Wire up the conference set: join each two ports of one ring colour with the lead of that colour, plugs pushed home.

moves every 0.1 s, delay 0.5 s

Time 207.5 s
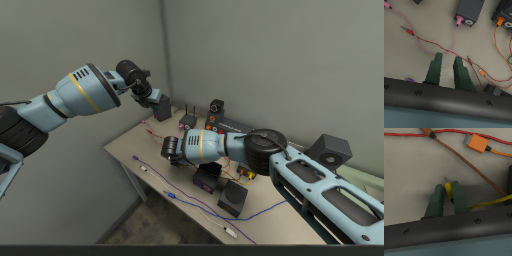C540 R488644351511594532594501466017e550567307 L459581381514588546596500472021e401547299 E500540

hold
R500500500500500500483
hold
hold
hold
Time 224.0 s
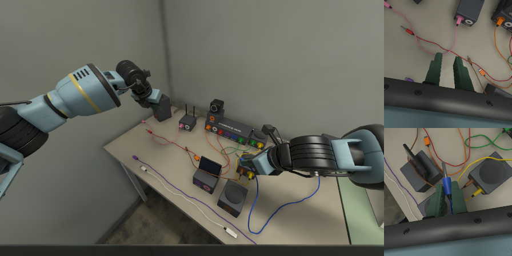C540 R553603329475582552590500543013e635537272 L459581381514588546596500472021e401547300 E500540

R501519531500519499500e473507527
R501518531501519499500e473510525
R501517532501519500500e472512523
R501519531500519500500e471513522
R501518531500519500500e470513520
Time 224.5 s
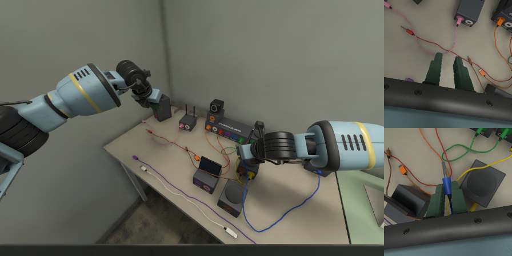C540 R554612344493582557599501512013e624542287 L459581381513588546596500472021e401547300 E500540

R501518530500519500500e469515519
R501518531501519500500e468516517
R502518530501518499500
R504518527501514500500
R506520523500510500500
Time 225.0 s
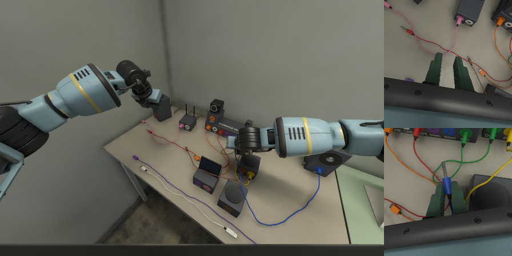C540 R554623363516582555596500473013e608548299 L459581381513588546596500472021e401547300 E500540

R508519518500505500500
R507515513
R504509507501500500500
hold
R500500500
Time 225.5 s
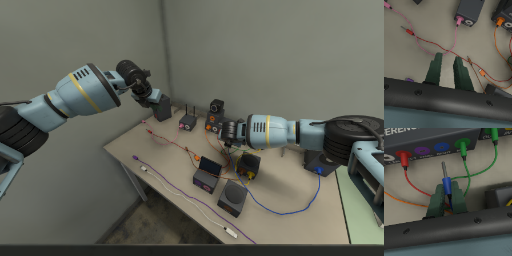C540 R556633378531582549584500446013e592557306 L459581381514588546596500472021e402547299 E500540

hold
R501500501
R503502504
R504503507500501500500
R503502506
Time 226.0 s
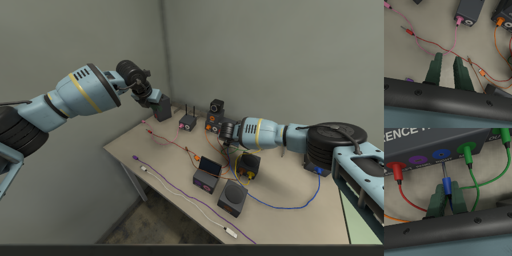C540 R557638382532581549584500445013e590560306 L459581381514588546596500472021e401547299 E500540

hold
R500500500
hold
hold
R503500504
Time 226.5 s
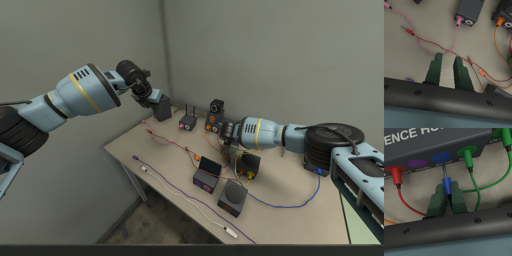C540 R559639384532581548583500444013e589561306 L459581381514588546596500472021e401547299 E500540

R505500508
R506501509
R507501510
R506501509
R509501511
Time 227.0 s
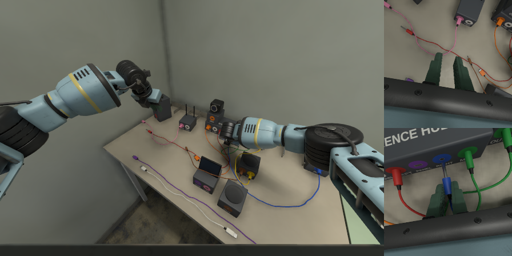C540 R559639385532581549583500444013e589562306 L459581381514588546596500472021e401547300 E500540

R512501514
R515500516502500498500
R517500517503501498500
R516502513502502498500
R516501511503502498500
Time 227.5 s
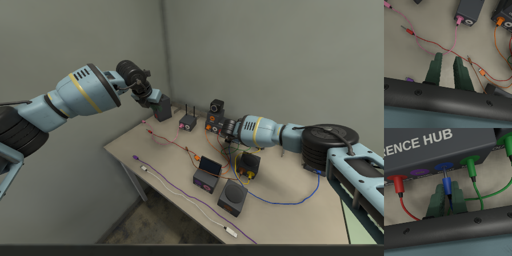C540 R561639388532582547583500444013e587563307 L459581381514588546596500472021e402548300 E500540

R515500509
hold
hold
hold
R509501505501502498500
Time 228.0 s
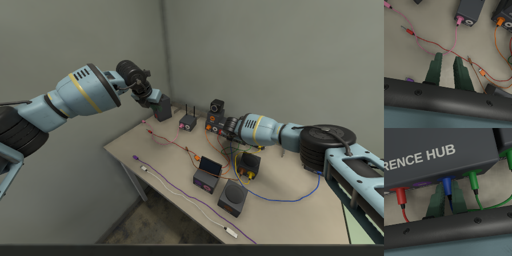C540 R564638392532581548583500445013e587563307 L459581381514588546596500472021e402547300 E500540

R503502501501501498500
R500503499500500499500
R498503497
R498503497
hold
hold
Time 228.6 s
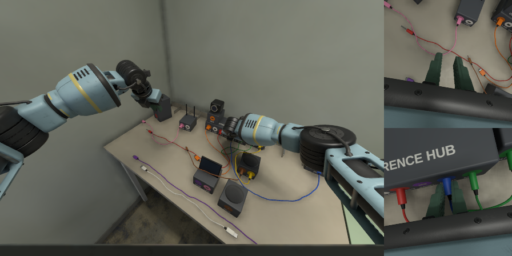C540 R564638392532581549583500445013e586563307 L459581381514588546596500472021e401547299 E500540

R498503497499500501511
hold
R499500499500500500500
hold
L503505499500498500521
L510515498499495500500
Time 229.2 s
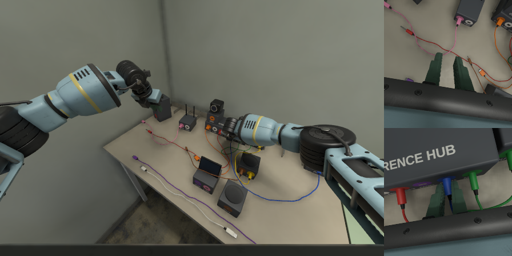C540 R563638391532581549583500445016e586563307 L459581381514588546596500472021e401548299 E500540

R498496498 L517526497498492500500
R496489493 L523534495498488501500
R494481489e510483500 L526537494497486501500
R494478485 L528539493497486500500
R495476482 L527539494498486500500
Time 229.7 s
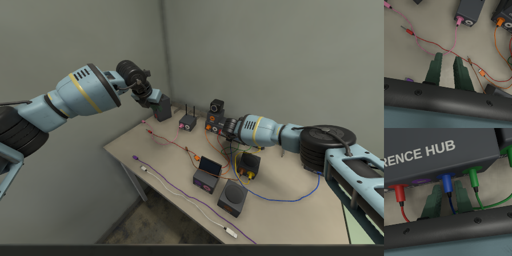C540 R563639391532581549583500445024e586563307 L460582381513588546596500474031e403548300 E500540

R497474477 L527540493497486500500
R498474477 L527539493497486500500
R499480480 L527539493497486500500
R500488487 L525539494498487500500
L522539494498488500500
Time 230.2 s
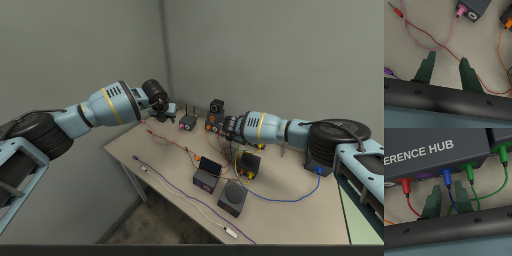C540 R560630385532581549584500445024e592555306 L473601378502590544600500497042e415557305 E500540

L517535496499492499500
L509529498499496499500
L503519498
L501508499
hold
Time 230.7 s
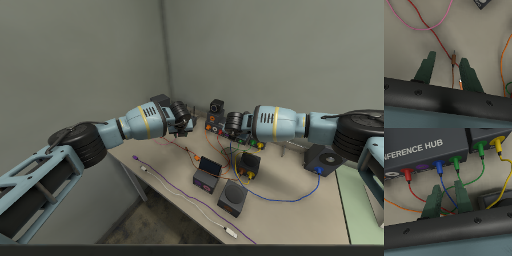C540 R560620376532581549584500445024e599549304 L488625375490592538597501524042e434567306 E500540

hold
L501509501500500500478
L503518502
R500500500 L504521502
L503518501
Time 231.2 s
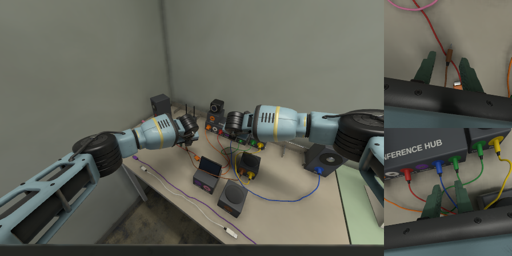C540 R560620376532581549584500445024e599549304 L490633375490593537596500528042e438571306 E500540

L501516500
L499513500
L500508500
hold
hold
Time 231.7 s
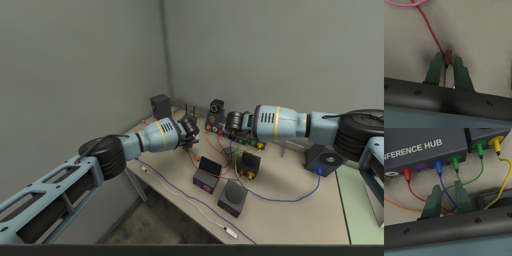C540 R560620376532581548584500445024e599549303 L491640376489593536596500528020e442575304 E500540

L500499500500499500480
hold
L500500500500500500500
hold
hold
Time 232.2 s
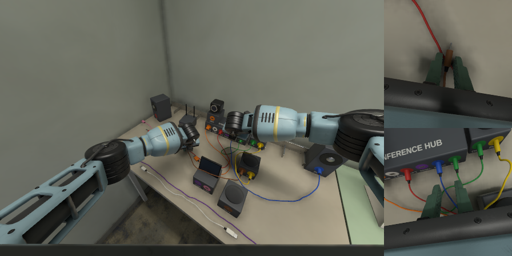C540 R560620376532581549584500445024e599549303 L492645376490592537596500528020e443577304 E500540

hold
hold
L500489499500501500500
L502477496500502500500
L506467489500506500500
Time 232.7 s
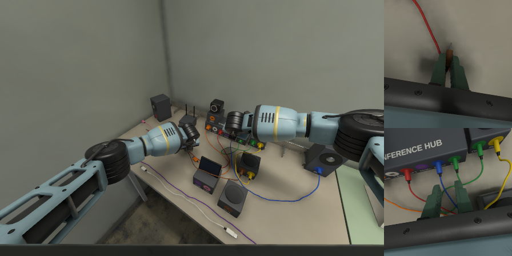C540 R560620376532581549584500445024e599549304 L492644376489592537596500528010e443577304 E500540

L510465479499511500500
L513463473500514500500
L515462469500515500500
L516462467499516500500
L516462467499517500500e488479503
L516463468500517500500
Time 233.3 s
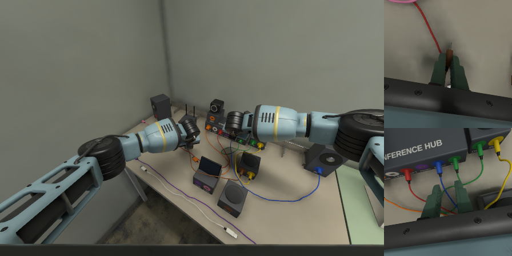C540 R560620376532581549584500445024e599549303 L493634372492592537598500522010e437571305 E500540

L516462467500517500500
L516463467499517500500
L517462467499517500500
L517463466500517500500
R500500498500500500540 L517465464500516499500
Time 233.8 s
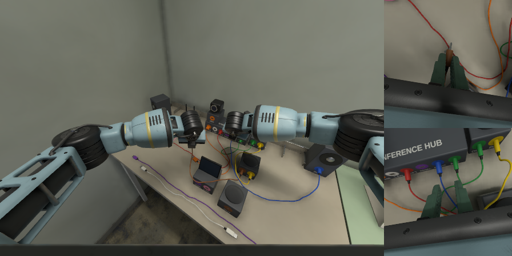C540 R560620376532581549584500445024e599549304 L502614355503592538600500492010e428561307 E500540

R498499487498500501540 L516475460501515499500
R496498475496500503540 L516488456502514499500
R495497463495500504540e516492492 L515506456502510498500
R494497454494500504540 L512522458502505498500
R492497451492500505536 L510533462503502498500
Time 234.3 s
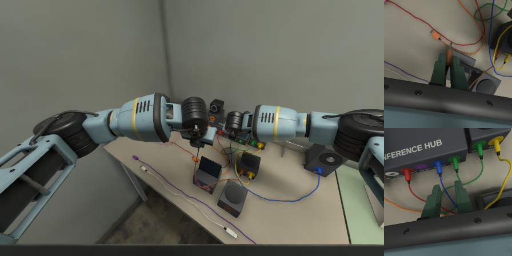C540 R560620375532581548584500445027e599549304 L512593335515592535591500459010e427552308 E500540

R492497450492500505500 L508537465504501497500
R493497450492500505500e516496490 L508538466503500497500e512523498
R492497449492500505500e514496490 L508538465503500497500e515523497
R491497449491500506500e513498491 L508538465504500497500
R489499450490500507500e511500492 L507538465504500498500
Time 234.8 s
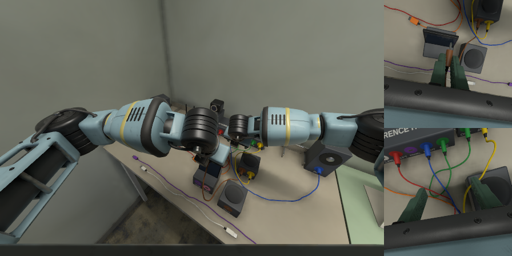C540 R557619358527587542584500445092e608547299 L518596315523590536584500446010e431556308 E500540

R488501453487501508500e509502493 L507538466503500498500
R486501458486500509500 L508535469503500497500
R485503463485500509500 L508533480502500498500
R486504468486500509500 L508529492501500499500
R489509479490500507500 L508523502
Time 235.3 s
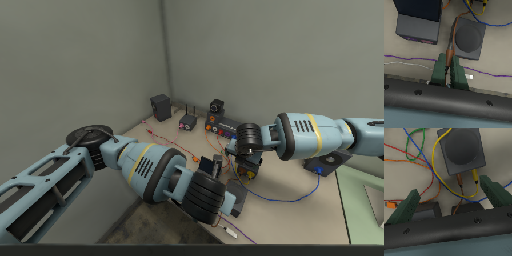C540 R553617331517594528584501445106e615545294 L523617296527586542584500445010e440570306 E500540

R493514487494500504500 L507517506
R497510494497500502500 L505509505501500500500
hold
L500500500500500500500
hold
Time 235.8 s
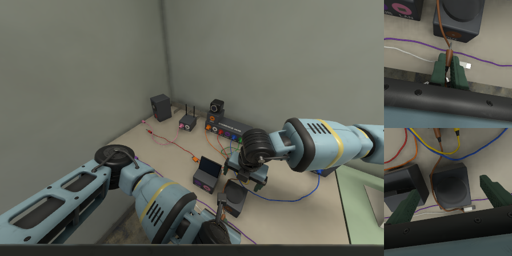C540 R546619311502600504584500445106e619549292 L527635286530584546584500445010e447582302 E500540

R500502501 L500501501
R500510501 L501502502
R500519500 L502503503
R500525500e496511503 L502502503
R500527500e495511503
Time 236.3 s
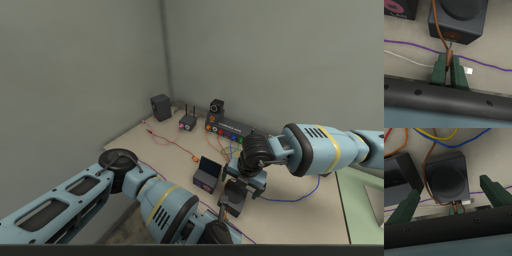C540 R545622308500600500584500445106e619551292 L529638288530583547584500445010e447583301 E500540

R500526500
R499520500
R500511500
R500503500
hold
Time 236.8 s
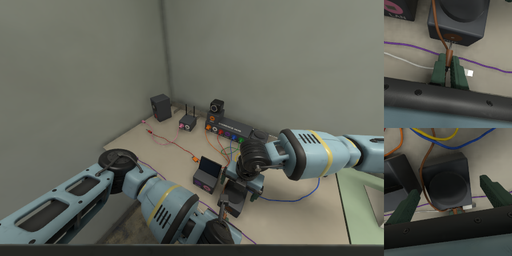C540 R545631308500600500584500445106e617555292 L529639288530583546584500445010e447583301 E500540

R500500499500500500460
R500500500500500500460
R500500500500500500460
R500500500500500500460
R500500500500500500490
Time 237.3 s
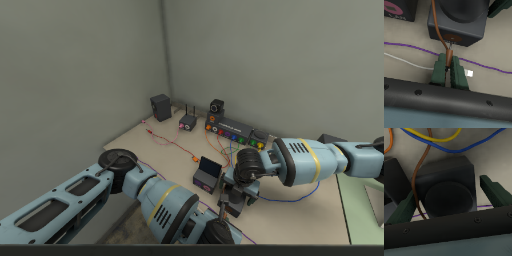C540 R545638308500600500584500445106e616558292 L529639289530583546584500445010e448583301 E500540

R500502500500500500490
R500504500500500500490
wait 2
L502500501500501500500
L503500501
L503500501
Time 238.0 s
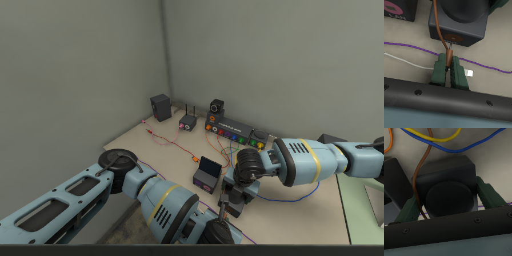C540 R545638308500600501584500445086e616558293 L529639289530583547584500445010e448583301 E500540

hold
hold
hold
L501499503
L503499506
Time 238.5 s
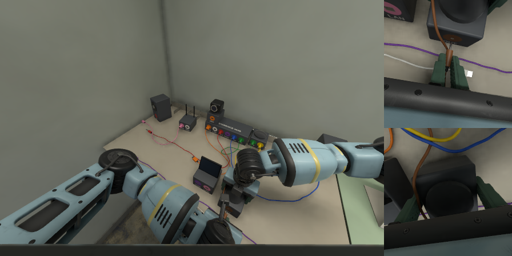C540 R545638309500600501584500445086e616558293 L530639289530583546583500445010e448583301 E500540

L503500507
L503500505
L502499503
hold
hold
L502500503
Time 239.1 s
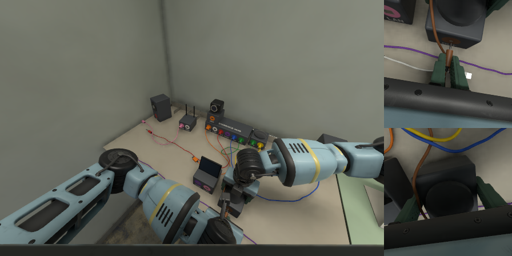C540 R545638309500600501584500445086e616558293 L531639291530583546583500445010e448582301 E500540

R500504499499500500500
R499504497 L503499506e501496501
R497504495498499501500 L504499509501499499500e501495501
R496504493 L505499512502499499500
R495504490 L504499512503499499500
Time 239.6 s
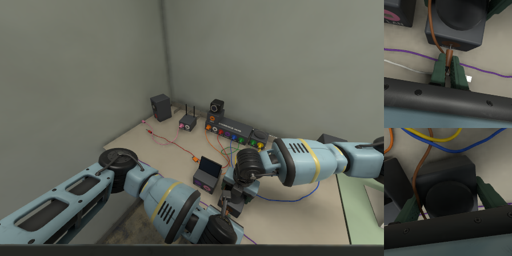C540 R545638309500600501584500445086e617558293 L531639291530584546583500445010e448582301 E500540

R494504488497499502500 L505499514
R494504488 L505499514503498498500
hold
hold
R494504488497498502500
